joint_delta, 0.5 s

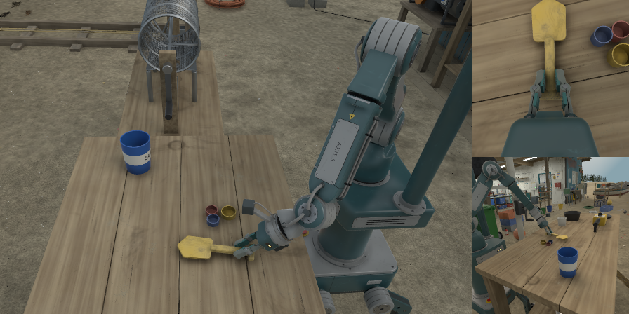R joints -51 30 116 -81 39 -51, 446 324 25, 70 -12 -70, -16 -99 0, 15. Base. Camera 554 857 729, -12 -77 -63, -99 10 6

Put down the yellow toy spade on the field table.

R500508499493499512485 B500500500
